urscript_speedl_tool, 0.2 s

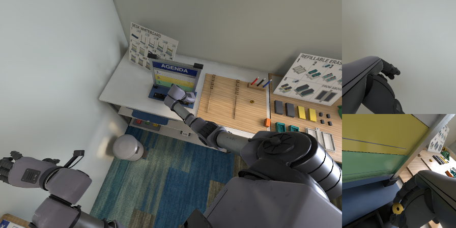R 122 829 468, -1 100 1, 95 1 30, 18, tips 14 29 124, 22 62 125, 5 62 124, -12 42 56, -28 39 51. L -475 472 34, -66 71 26, 71 69 -9, 96, tips 15 12 123, 26 -105 124, 5 -106 125, -16 -106 122, -40 -102 103. Base. Camera 869, 0 92 40, 100 0 0

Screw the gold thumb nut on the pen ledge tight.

speedl(in_tool([-0.003, -0.003, 0.000, -0.04, -0.02, 0.79]), a=5) # right
rq_move(248) # right
set_thumb([0.000, -0.011, 0.001]) # right
set_index([0.000, 0.008, 0.001]) # right
set_middle([0.000, 0.006, 0.000]) # right
set_ring([-0.001, 0.009, -0.002]) # right
set_little([-0.002, 0.007, -0.003]) # right
speedl(in_tool([0.000, 0.000, 0.000, 0.00, 0.00, 0.00]), a=5) # left
rq_move(0) # left
set_thumb([0.000, 0.000, 0.000]) # left
set_index([0.000, 0.000, 0.000]) # left
set_middle([0.000, 0.000, 0.000]) # left
set_ring([0.000, 0.000, 0.000]) # left
set_little([0.000, 0.000, 0.000]) # left
set_base([0.000, 0.000, 0.00])
